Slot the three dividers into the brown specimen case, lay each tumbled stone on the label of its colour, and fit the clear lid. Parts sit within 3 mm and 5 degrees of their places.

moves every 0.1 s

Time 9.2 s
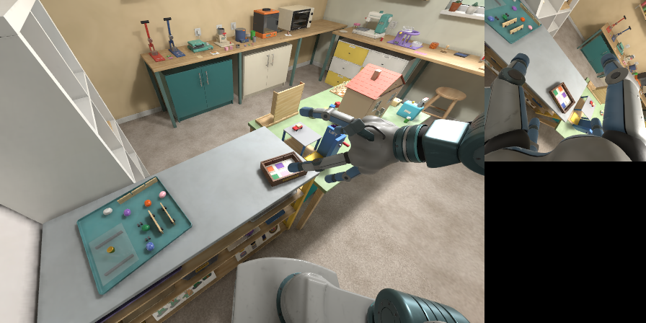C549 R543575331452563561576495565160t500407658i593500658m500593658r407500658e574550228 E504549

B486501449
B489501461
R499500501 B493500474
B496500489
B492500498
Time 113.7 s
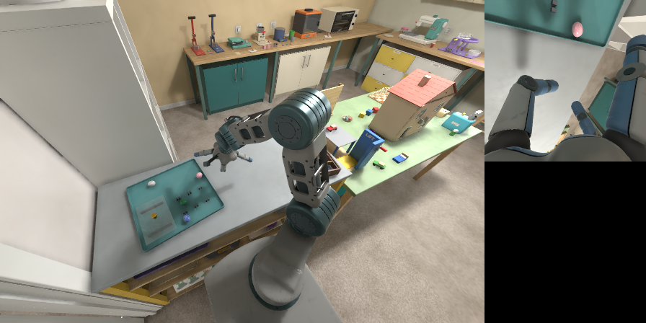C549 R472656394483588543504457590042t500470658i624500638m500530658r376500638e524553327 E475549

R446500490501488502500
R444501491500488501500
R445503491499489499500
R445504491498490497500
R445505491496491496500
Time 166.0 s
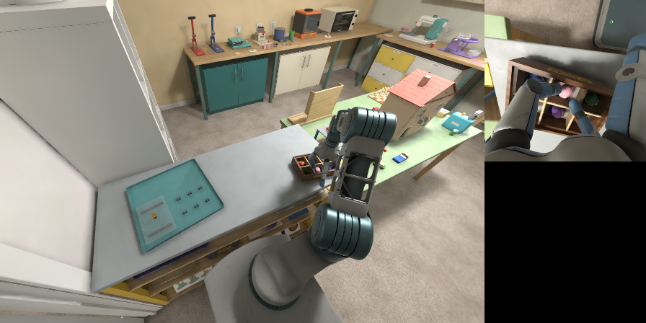C549 R595675399500600500403500523026t500478658i625500637m500524658r375500637e575570343 E475549

R500482500t500500499r501500501
R500491500t500501500
hold
hold
hold
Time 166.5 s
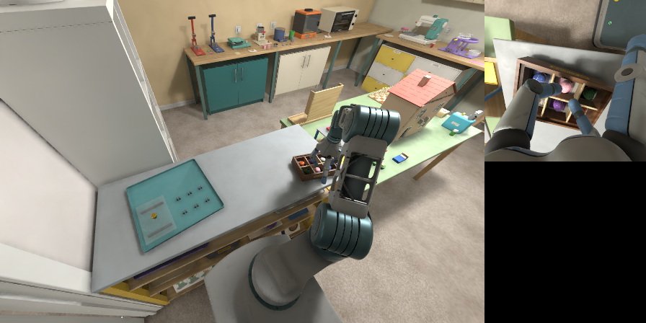C549 R596670399500600500403500523024t500479658i625500638m500522657r376500638e574568341 E475549

R494489499501500500500t500489500m500510500
R487478496503499499500
R473476490507497498500m500509500e486478470
R460481485510495498500
R452486482512494497500
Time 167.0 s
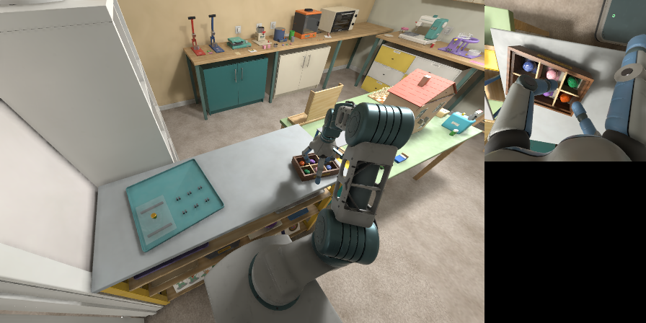C549 R582661395503599512402501518045t500468658i624500638m500532657r376500638e568560330 E475549

R448490481512494496500
R447493481512494496500
R449494481511494497500
R449494482510493497500
R448495482509493497500
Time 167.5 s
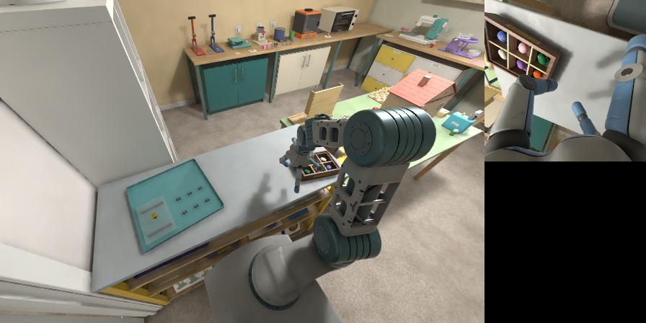C549 R554657386508594534400505507045t500468658i624500638m500532658r376500638e557550311 E475549

R448496482508493498500
R449497482505494499500
R449498483502493500500
R448499483500492502500e492501495
R448499483499492503500e491502497
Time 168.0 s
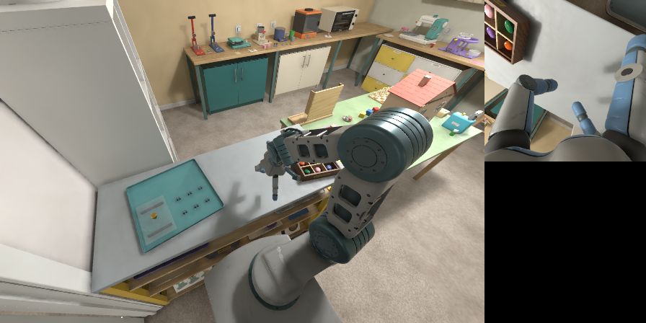C549 R526656376503591541400505494045t500468658i624500638m500532658r376500638e552548304 E475549

R449499482498493503500e490501501
R448500484498492504500
R448501484498492504500
R449500483498492504500
R449500483498492504500
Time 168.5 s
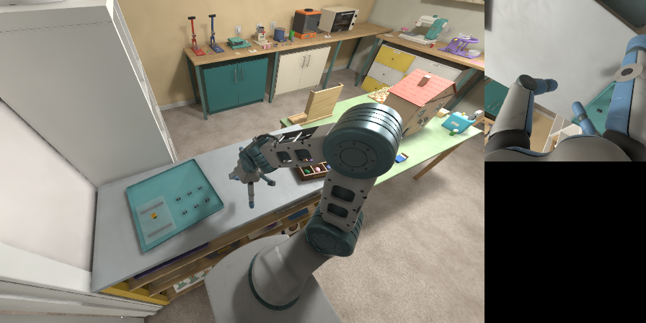C549 R498655367491592538402499480045t500468658i624500638m500532658r376500638e545548307 E475549

R449500483498492504500
R449500483499492504500
R448500483499492504500
R448501483499492504500
R449501484499492503500
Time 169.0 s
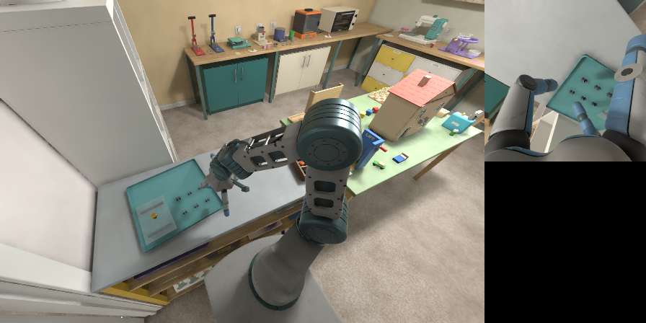C549 R470656358480592534406492467045t500468658i624500638m500532658r376500638e534549312 E475549

R449502483498492502500
R448503483497493500500
R448504483496494498500
R448506484494494496500e458514509
R448508484493494494500
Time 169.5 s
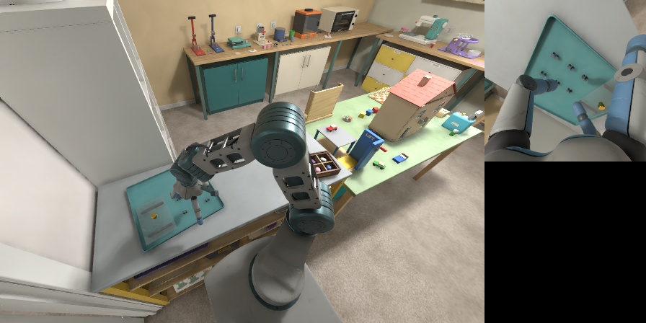C549 R442658349481595524410493456045t500468658i624500638m500532658r376500638e514554317 E475549

R449509484493495493500
R448509484492495492500
R448509484491495492500
R449510484491495492500
R451513485492495493500
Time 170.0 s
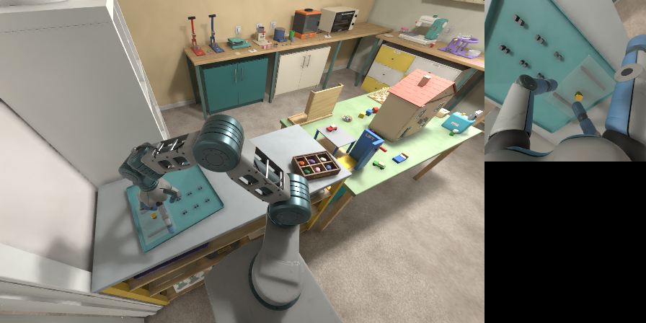C549 R414664339495600507414499449045t500468658i624500638m500532658r376500638e485565323 E475549

R456516486493495494500
R471516490495497496500
R485515495497499498500
R494510499
R498507500
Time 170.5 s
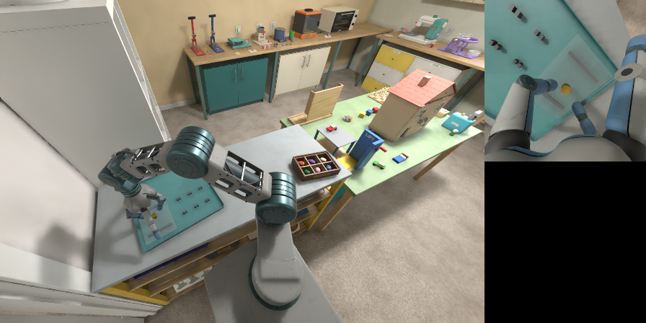C549 R403671336501600500416501446045t500468658i624500638m500532658r376500638e467575326 E475549

Re503505500
hold
hold
hold
R500506500500499500500t500506500m500495500
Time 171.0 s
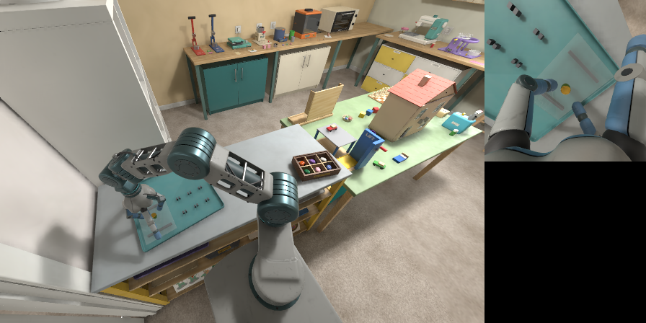C549 R403671336500600500416500446045t500468658i624500638m500532658r376500638e468576326 E475549

R500512500
R500515500t500506500m500495500
R500514499t500506500m500495500
R500510500t500506500m500495500
R501505500t500506500m500495500
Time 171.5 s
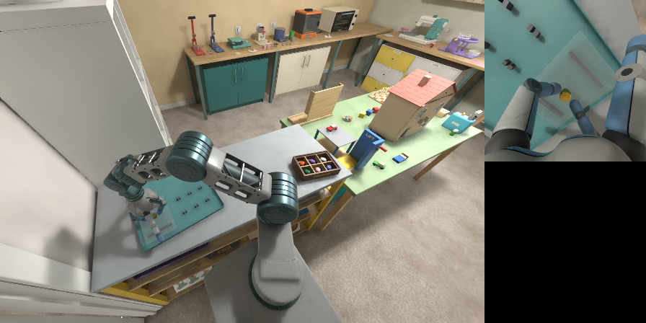C549 R403678336500600500416500445027t500478658i624500638m500524658r376500638e466579326 E475549

R501502500t500506500m500495500
Rt500506500m500495500
Rt500506500m500495500
Rt500500499m500498500
Rt500505497i499500501m500493497r501500501
Rt500510494i496500504m500486492r506500505
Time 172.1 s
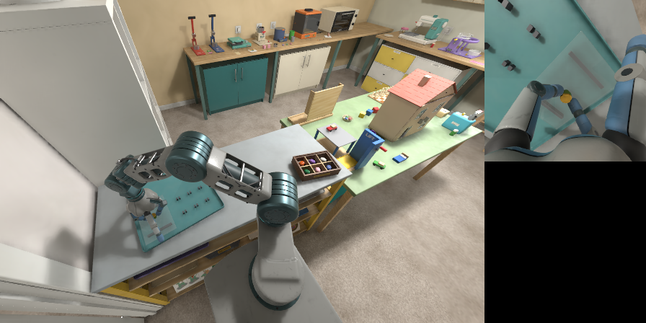C549 R403678335500600500416500445018t500483658i624500638m500520658r376500638e466579326 E475549

Rt500513493i493500506m500481489r507500506
R500500500i493500506m500482490r507500506
Ri493500505r507500505
Ri493500505r507500505
Ri493500505r507500505
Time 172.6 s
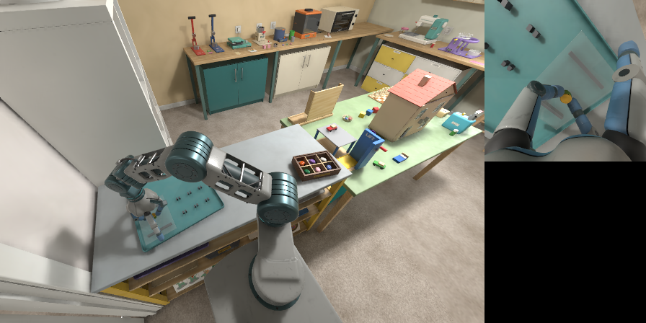C549 R403678335500600500416500445016t500484657i615500646m500519657r386500646e466579326 E475549

R500499500i493500505r507500505
R500497500i493500505r507500505
R500493500i493500504r507500504
R500485500i493500504r507500504
R502478501
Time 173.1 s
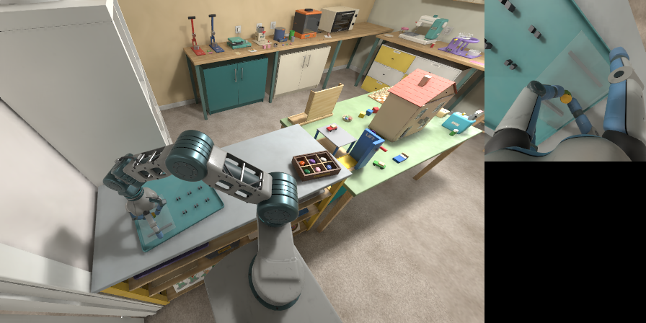C549 R403675335500600500416500445016t500484657i605500652m500519657r396500653e467577326 E475549

R509468503501502502500i495500503r505500502
R519462507503506503500
R534468511505510505500t500511495i497500501r503500501
R545480515507512507500
R550489517508514509500
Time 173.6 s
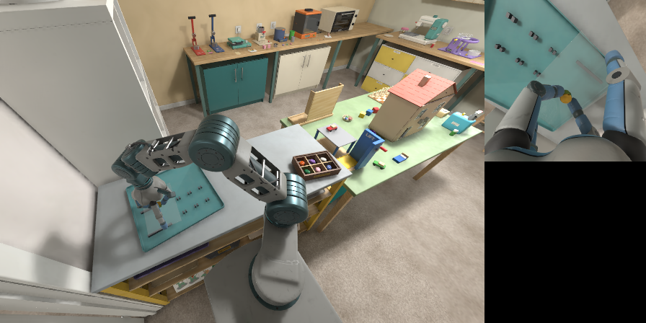C549 R416660340492599508410497456016t500484657i599500655m500519657r401500655e485564323 E475549

R551492517508514509500i498500501r501500501
R551494517508514509500
R551494518507514510500
R552494518506514510500e551487486
R552495518504514508500e546490487
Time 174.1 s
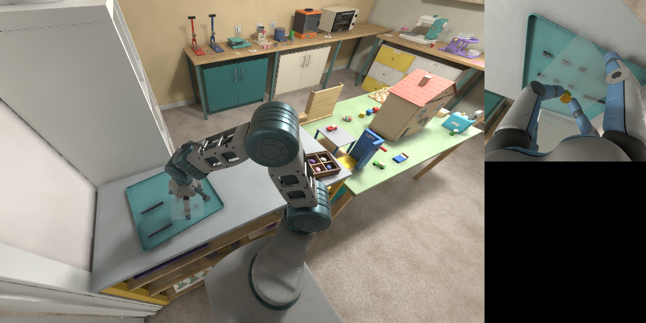C549 R444657350478594526403483480016t500484657i597500656m500519657r402500656e514554317 E475549

R551496517503515506500e540491488
R549497518502515504500
R550498518501515502500
R551499518500515501500
R550499519499516500500
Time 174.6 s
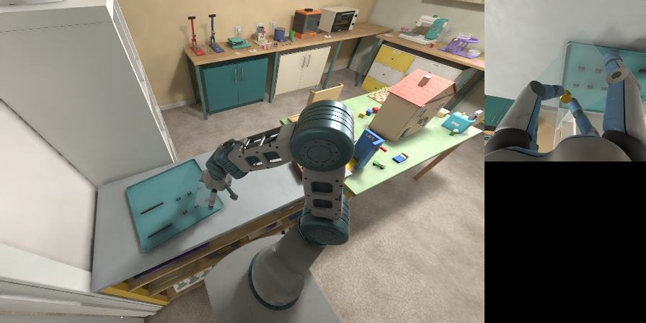C549 R471656360479591535403476506016t500484657i597500656m500519657r402500656e533550312 E475549

R550499519499516500500
R549500518499516500500
R550500518500517499500
R550500519500517499500
R550499519501516500500
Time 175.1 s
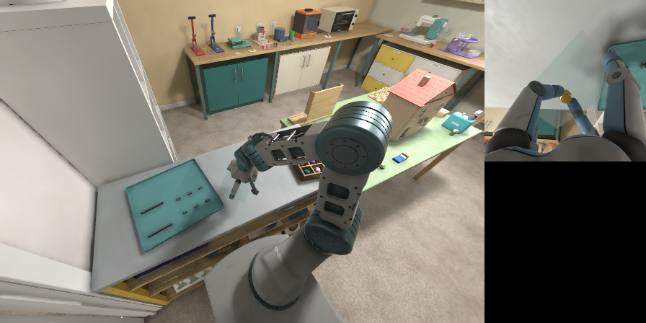C549 R498656371491592538410476536016t500484657i597500656m500519657r402500656e544549308 E475549

R550499519501516500500
R549499518501516500500
R549500518502516500500
R550500518502516500500
R550500518502516501500
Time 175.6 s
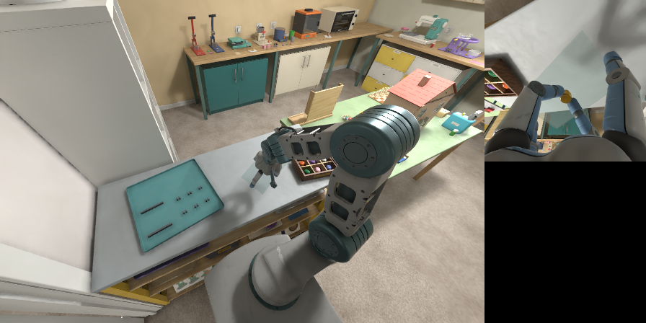C549 R526656381502591542425474560016t500484657i597500656m500519657r402500656e550548307 E475549

R549500519501515502500e509505502
R550501519498514502500e510506507
R551503518496513503500e512506512
R550504520494513504500e514507516
R550505520492512505500
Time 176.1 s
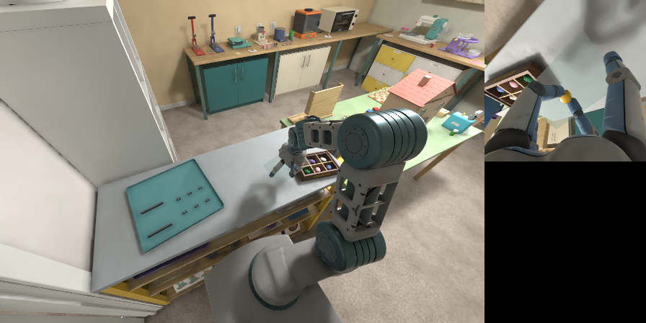C549 R553657391507593535444475579016t500484657i597500656m500519657r402500656e556552312 E475549

R551505519491512505500
R551506520490512505500
R550506520490512505500
R549506520490511504500
R547509519490511503500
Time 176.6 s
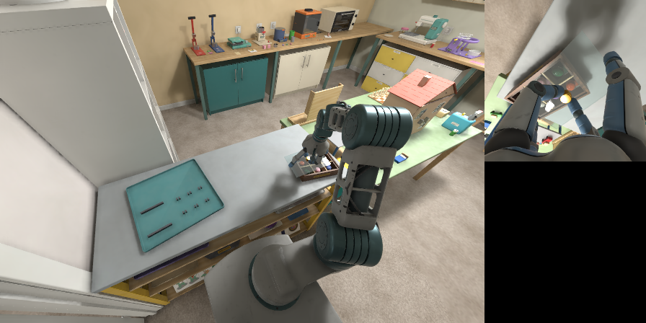C549 R580661401503599515465487593016t500484657i597500656m500519657r402500656e567560330 E475549

R542513517491510503500
R529515511494507501500
R515513506498504500500
R505509503
R502505501
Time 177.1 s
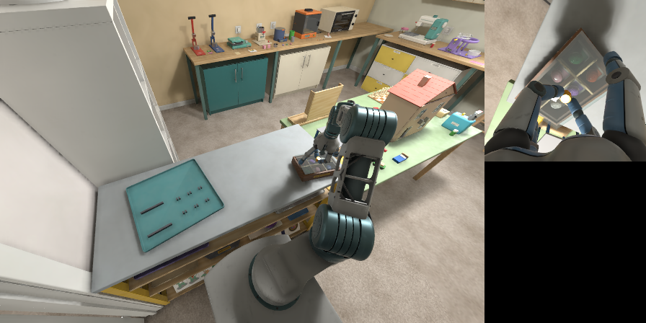C549 R594668406501600505476495597016t500484657i597500656m500519657r402500656e573569342 E475549

R501502500500500500500
hold
hold
hold
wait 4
R500500500
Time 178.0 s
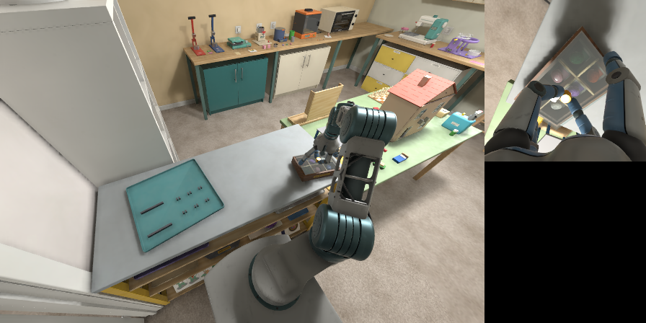C549 R594668406501600505476495597016t500484657i597500656m500519657r402500656e573570342 E475549

R500501502499500499500
R501502504498501499500
R501503504
R501503502
R500502499
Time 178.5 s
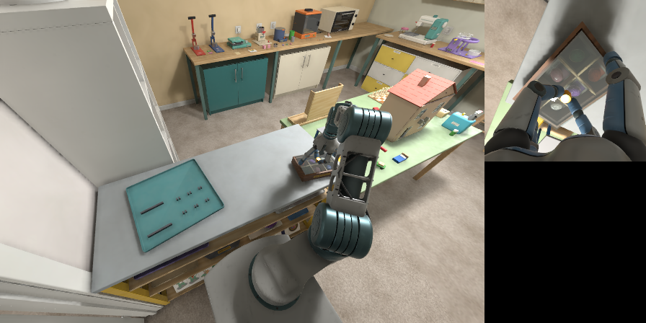C549 R594670407502600503477497597016t500484657i597500656m500519657r402500656e573571344 E475549

R498501497
R497501497
R498501498499500500500
R499502499497500501500
R500503501496500501500
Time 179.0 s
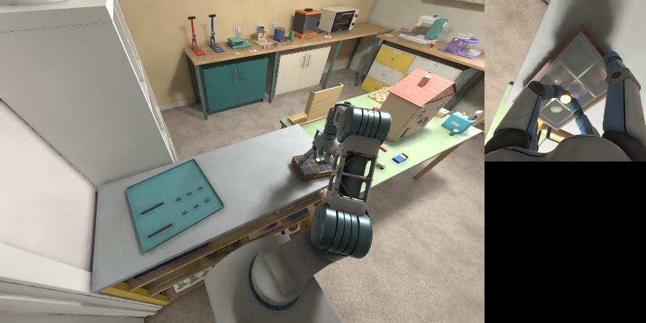C549 R594671406502600501477500597016t500485657i597500656m500519657r402500656e573572345 E475549

R500504501496500501500m500481490
R500504501
R500503501
R500502500
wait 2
Rt500507497m500488494
R500501500t500502499m500497499
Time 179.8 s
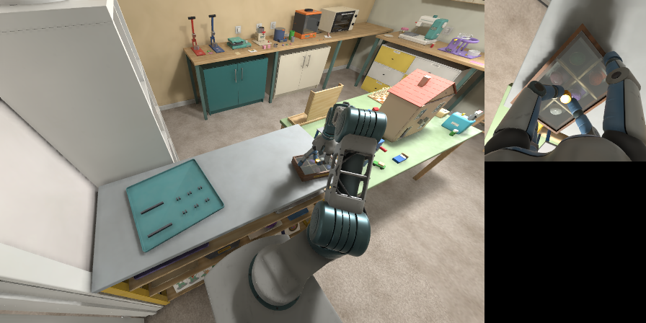C549 R594672407501600498477502597016t500484657i597500656m500519657r402500656e573574347 E475549

R500500500t500498500m500502500
Rt500496500m500504500
R500499500t500492500i503500498m500507500r497500498
R500497500t500483499i514500492m500520500r485500492
R500489500t500473500i515500491m500529500r480500488
R500479499501500500500t500476500i515500491m500524500r481500487e499492491
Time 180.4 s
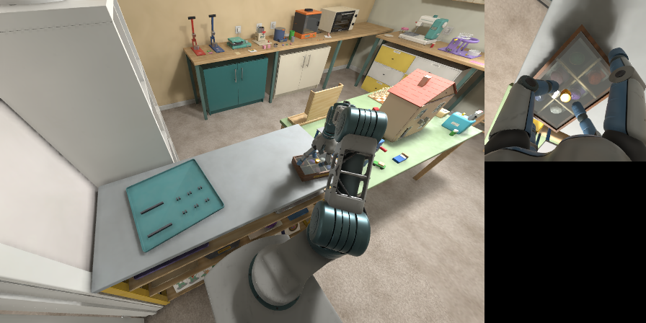C549 R594670407501600498477502597052t500466657i607500651m500537658r391500650e573573347 E475549

R498466495503500499500t500483500i513500491r487500490e496482479
R495457489506500497500t500492500i510500492r494500494e493474468
R491459482510500494500i509500493r495500496
R489466477514500492500i506500495r497500497
R488473474515500492500
